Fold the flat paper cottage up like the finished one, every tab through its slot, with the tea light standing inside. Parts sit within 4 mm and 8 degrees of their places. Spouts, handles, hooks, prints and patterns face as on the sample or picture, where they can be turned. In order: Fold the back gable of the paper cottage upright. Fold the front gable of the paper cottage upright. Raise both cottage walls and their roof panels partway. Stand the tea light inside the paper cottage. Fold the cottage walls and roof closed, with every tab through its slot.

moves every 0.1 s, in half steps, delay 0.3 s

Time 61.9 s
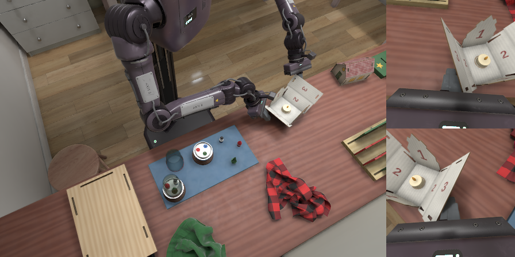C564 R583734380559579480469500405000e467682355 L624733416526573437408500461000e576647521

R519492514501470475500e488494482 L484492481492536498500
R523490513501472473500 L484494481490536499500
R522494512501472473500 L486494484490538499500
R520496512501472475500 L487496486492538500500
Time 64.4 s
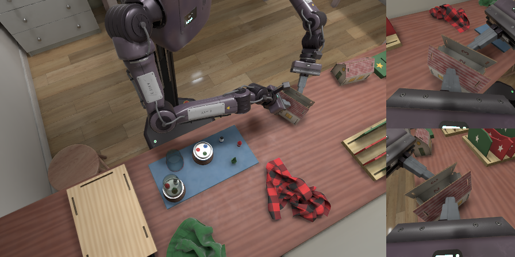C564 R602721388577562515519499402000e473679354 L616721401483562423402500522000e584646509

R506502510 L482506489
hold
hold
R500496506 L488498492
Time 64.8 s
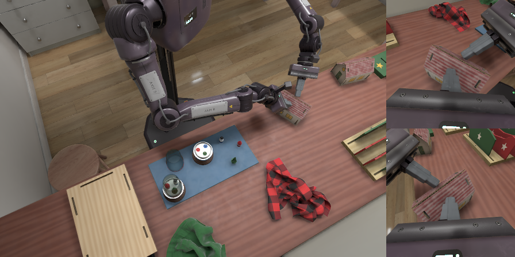C564 R604723390577562514519499402000e476680356 L614723400484562423402501521000e583647509

R497490503 L491492495499502502500
R492482498502500501500 L497484503
R484474491502500501540 L503476511502500501540
R472468480501502502540 L516466525504498499540
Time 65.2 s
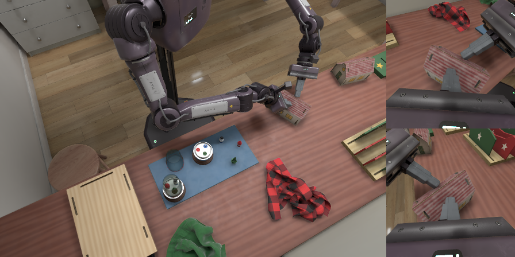C564 R604723390577563514519499402000e476680356 L614723399484562424402501521000e583647508

R465458478501502504540 L520456532504498499540
R459450476499502504540 L520450541504498499540
R454448477499502504540e473498486 L521446543504498499540
R456452480499502504540e475500491 L518450540504498499538
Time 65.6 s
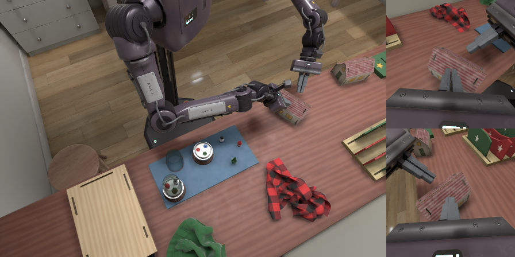C564 R600717387576564514518500402003e473679353 L616717403484564425402500521010e584644511

R462458481499502504531 L513456535
R473470484 L510470525502498501500
R484480491 L506480516
R491490495 L500490506
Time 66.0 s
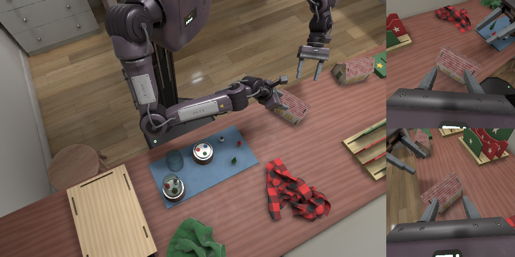C564 R591706383574566512517500401061e467679350 L621706412486566427402500520068e583637517

hold
L498498499
hold
hold
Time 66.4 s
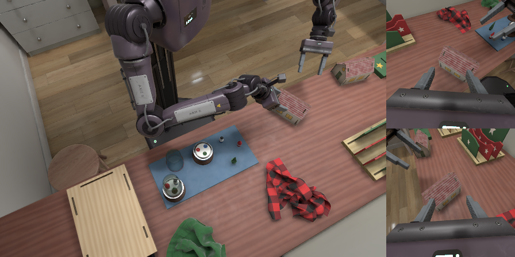C564 R588703381574567512516500401070e464678348 L622703415486567427402500519070e583634520

hold
hold
hold
hold
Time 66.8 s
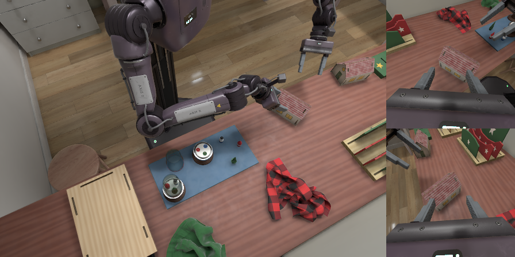C564 R588703381574567512516500401070e464678348 L623703415486567427402500519070e583634520

hold
hold
hold
hold
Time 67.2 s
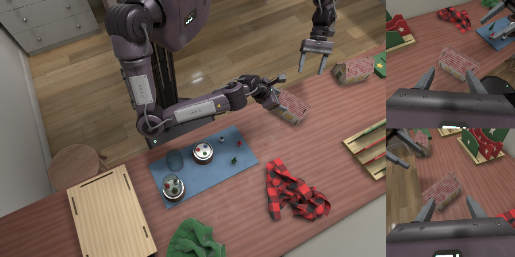C564 R588703381574567512516500401070e464678348 L623703415486567427402500519070e583634520

done
